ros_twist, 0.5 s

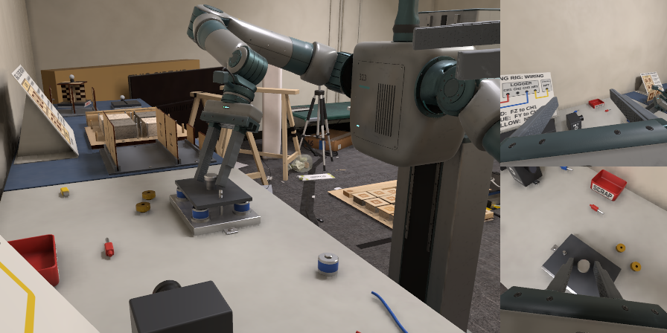R 593 76 77, 43 26 -86, 51 -86 0, 50. L 482 569 353, 90 -42 -7, -41 -90 15, 128. Base. Camera 842 933 371, -35 -89 -29, -93 37 -1

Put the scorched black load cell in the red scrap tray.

right_twist: {linear: {x: -0.001, y: 0.000, z: 0.016}, angular: {x: 0.00, y: 0.00, z: 0.00}}
right_gripper: {position: 0.000}
left_twist: {linear: {x: 0.007, y: -0.025, z: -0.003}, angular: {x: 0.01, y: 0.03, z: -0.06}}
left_gripper: {position: 0.088}
cmd_vel: {linear: {x: 0.000, y: 0.000}, angular: {z: 0.000}}
